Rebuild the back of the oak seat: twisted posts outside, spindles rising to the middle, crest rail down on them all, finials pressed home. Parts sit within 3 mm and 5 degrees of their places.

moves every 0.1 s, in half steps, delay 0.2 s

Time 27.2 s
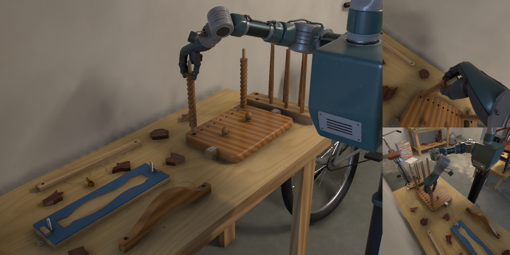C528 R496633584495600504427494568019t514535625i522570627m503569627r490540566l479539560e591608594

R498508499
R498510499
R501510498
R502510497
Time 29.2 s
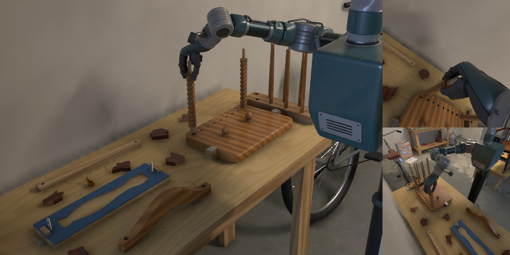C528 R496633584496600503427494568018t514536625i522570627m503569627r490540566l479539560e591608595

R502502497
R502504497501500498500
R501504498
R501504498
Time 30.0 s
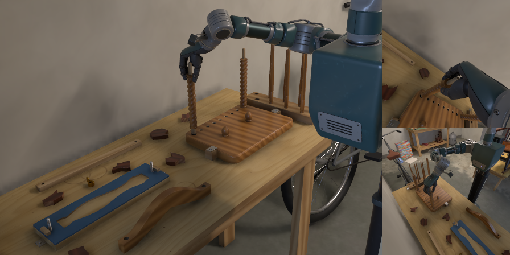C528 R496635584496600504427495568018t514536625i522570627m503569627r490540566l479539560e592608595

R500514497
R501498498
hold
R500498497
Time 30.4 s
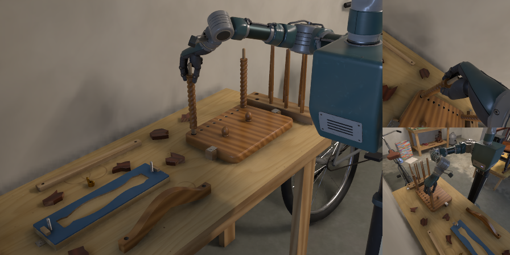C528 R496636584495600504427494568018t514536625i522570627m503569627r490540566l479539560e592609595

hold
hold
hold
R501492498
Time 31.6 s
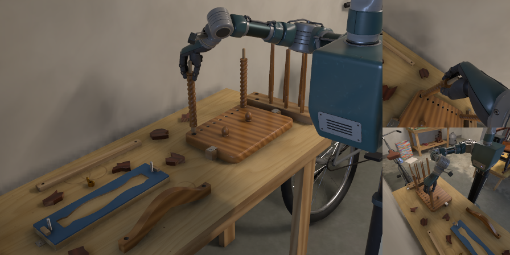C528 R496634584496600504427494568018t514536625i522570627m503569627r490540566l479539560e591608595

R498510499
R500510497
R500510497
R501510498
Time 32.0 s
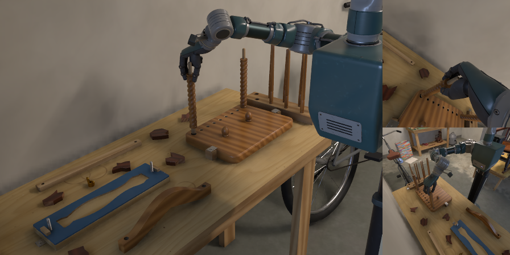C528 R496636584496600504427495568018t514536625i522570627m503569627r490540566l479539560e592609595

R500514497
R500498497500500500500
R500498497
hold
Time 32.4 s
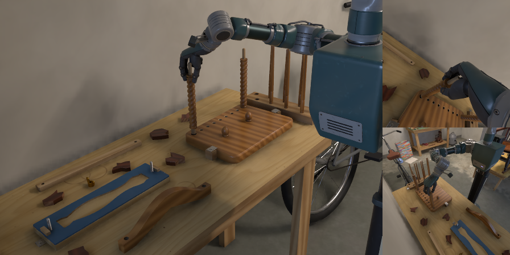C528 R496636584495600504427494568018t514536625i522570627m502569627r490540566l479539560e592609594

hold
hold
hold
R501492496
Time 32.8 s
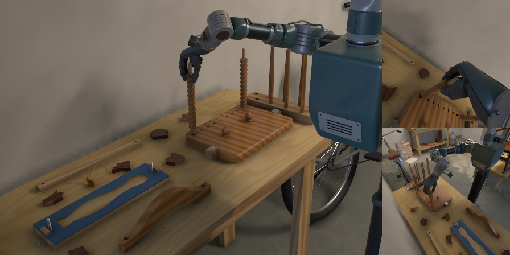C528 R496636584495600504427494568018t514536625i522570627m502569627r490540566l479539560e592609594

R501486496
hold
R500494497
hold
hold
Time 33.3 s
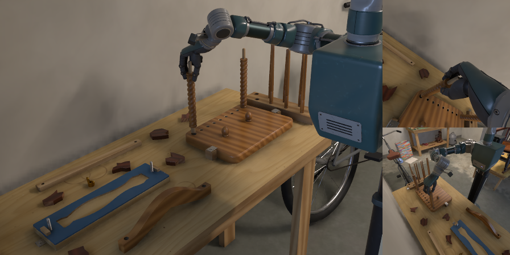C528 R496634584495600504427494568018t514536625i522570627m502569627r490540566l479539560e592609595

hold
R501500493
R500502490
R500504490
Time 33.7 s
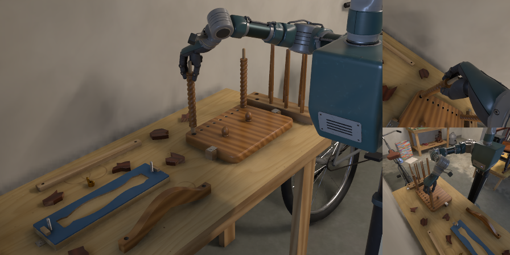C528 R496634584495600504427494568018t514536625i522570627m502569627r490540566l479539560e592609595

R499504492
R499506494
R498508496
R500510497
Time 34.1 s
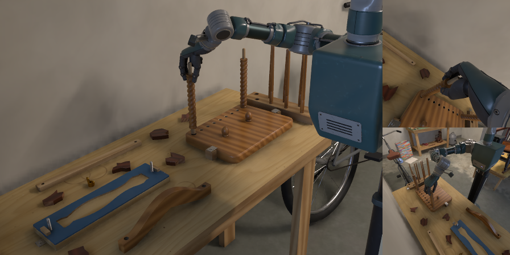C528 R496635583495600504427494568018t514536625i522570627m502569627r490540566l479539560e591609594

R500510497
R501510496
R500510497
R500510497
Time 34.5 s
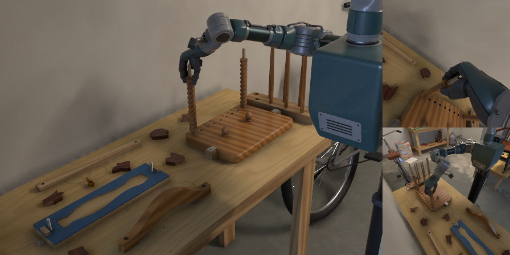C528 R496637583495600504427494568018t514536625i522570627m502569627r490540566l479539560e591610594

R500510497
R500510497
R500510497498500499500
R500510497
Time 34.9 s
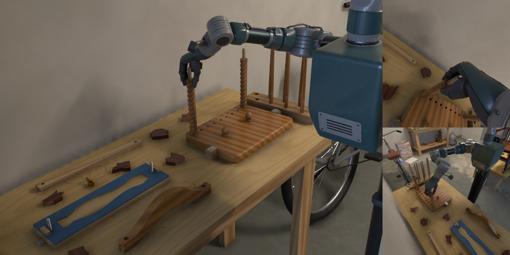C528 R496640583496600504427494568018t514536625i522570627m502569627r490540566l479539560e592612594

R501508496
R501506496
hold
hold
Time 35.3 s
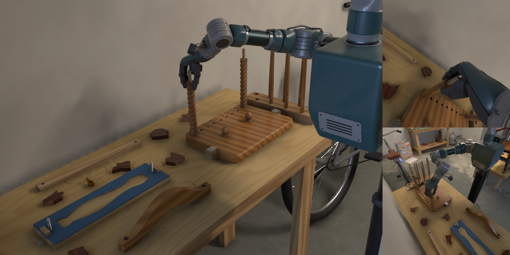C528 R496642583496600503427495568018t514536625i522570627m502569627r490540566l479539560e592613594

Rt499502499i500497499m501496499
Rt500499500i500499500m500499500
Ri500501500m500501500
Rt500499500i500503500m500502500
Ri499503500m500503500
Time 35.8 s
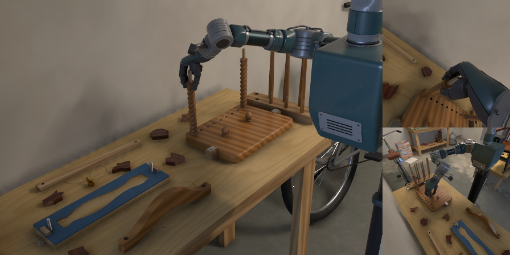C528 R496642583496600503427495568020t514534626i523569627m503569627r490540566l479539560e592613594

Rt500498500i499503500m500503500
Rt500490499i500506499m501507499
Rt501490499i501502499m502504499
Rt501493499i502498499m503500499
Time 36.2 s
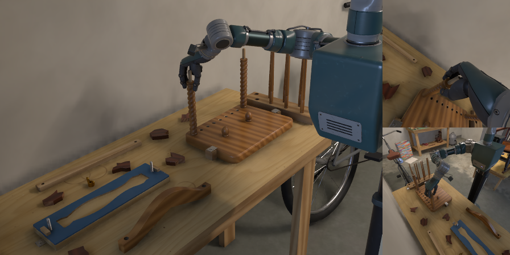C528 R496642583496600503427495568025t514533626i522572627m502572627r490540566l479539560e592613594

Ri501494499m503496499
R500488497m502495499
R500468497m501495500
R501442496m500497500
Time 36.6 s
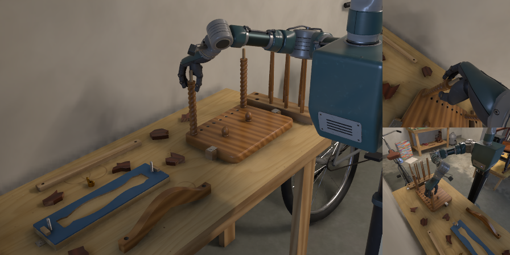C528 R496642583496600503427495568034t515524625i524572626m505574626r490540566l479539560e592613594

R501422496e490456503
R507414498
R516422502
R540436511500502500500
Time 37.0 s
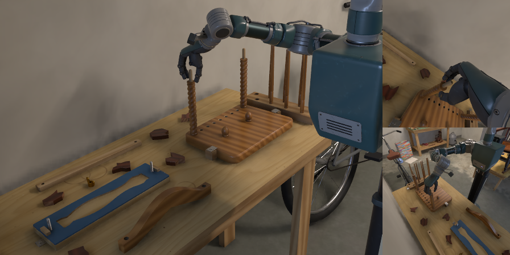C528 R496632583496600503427495568031t515524625i523570625m506570626r490540566l479539560e590607594

R569452522500504500500
R592470529500504500500
R599486533502506501500
R602496532502506501500e598504518
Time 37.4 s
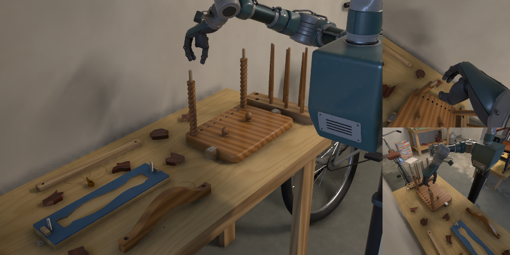C528 R504618586496600503428495569031t515524625i523570625m506570626r490540566l479539560e595601597

R602500532500506500500e608502514
R604498533500508500500
R604498533503508500500
R603500531503508500500
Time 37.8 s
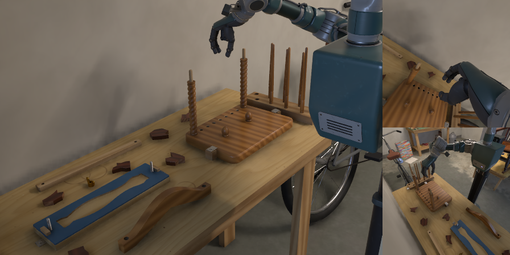C528 R525616593495600504431493572031t515524625i523570625m506570626r490540566l479539560e616602601

R602498532502508501500
R602498532500508500500
R604498533500506500500
R604500533502506501500
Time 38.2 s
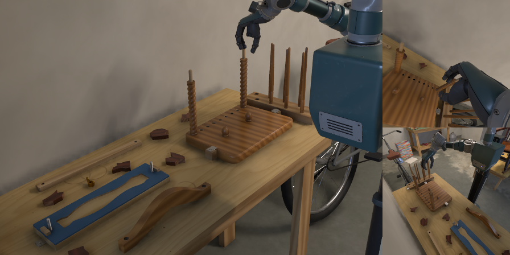C528 R547616601494600506436491576031t515524625i523570625m506570626r490540566l479539560e640602599

R604498533502506501500
R602498532503506500500
R604498533
R602500532500502500500
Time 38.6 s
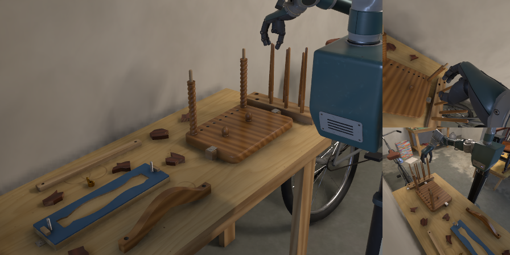C528 R569616609494600507439490579031t515524625i523570625m506570626r490540566l479539560e665599590

R598506531
R581516526500502500500e569474422
R561526520
R537540511
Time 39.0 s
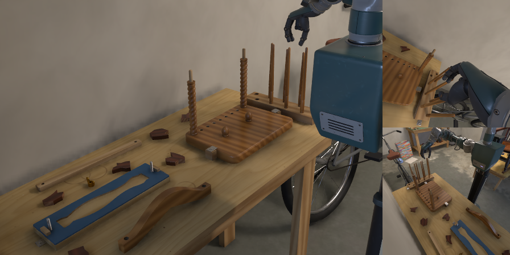C528 R591616616494600508441490580031t515524625i523570625m506570626r490540566l479539560e686592573

R518554504
R504552498
R500538497
R498522496
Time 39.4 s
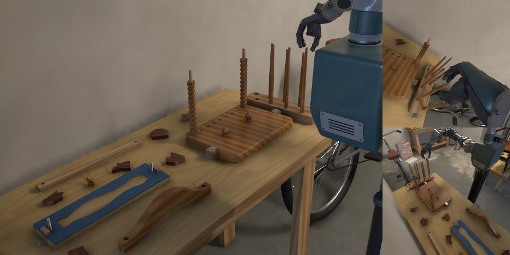C528 R600624619494600508441490580031t515524625i523570625m506570626r490540566l479539560e693589563

hold
hold
hold
hold
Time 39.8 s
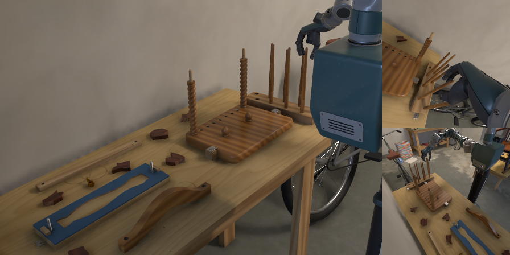C528 R600630619494600508441490580031t515524625i523570625m506570626r490540566l479539560e693588562

R498500499
hold
R498498499
R498498499
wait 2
Rt500503500i500498500m500497500
Rt500505500i500496500m500494500
Rt500505500
Rt500505500i500496500m500494500
